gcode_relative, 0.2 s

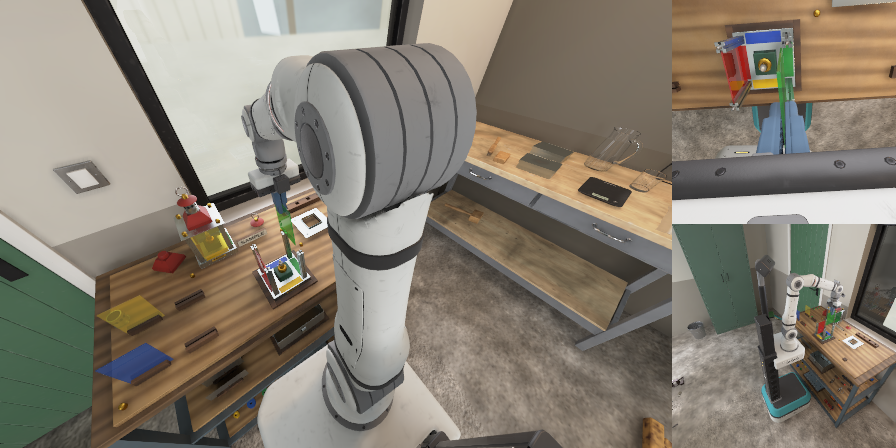R 463 -29 313, 0 1 -100, 7 -100 -1, 2. Base. Camera -8 105 707, 60 -39 -70, -55 -83 0

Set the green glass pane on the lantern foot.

G91 G1 X-1.7 Y-5.5 Z-8.7 A-0.2 B0.1 C-1.0 S0.4
